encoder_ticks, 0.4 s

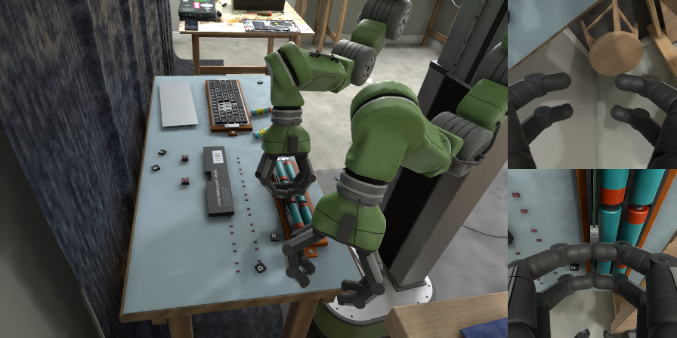R joints -35 5 43 62 55 -115 -97, 471 168 43, 4 39 -92, -100 10 0, 0, tips 18 -6 129, 18 5 129, -18 6 131, -18 -5 131. L joints 21 -10 50 84 35 -128 -21, 501 406 87, 26 29 -92, -75 67 0, 40, tips 18 28 131, 18 -28 131, -18 -28 131, -18 28 130. Torso joints 692. Base. Camera 697 626 522, -25 -73 -63, -96 27 7
1648,2106,2537,2753,2679,734,940,0,18,-6,129,18,5,129,-18,6,131,-18,-5,131,2284,1929,2614,3000,2449,592,1811,40,18,28,131,18,-28,131,-18,-28,131,-18,28,130,692,0,0,2048

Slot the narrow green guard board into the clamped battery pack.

1648,2110,2522,2749,2669,754,926,0,18,0,126,18,-4,124,-18,-6,123,-18,7,123,2284,1932,2612,2996,2448,593,1810,41,18,28,131,18,-28,131,-18,-28,131,-18,28,131,692,0,0,2048
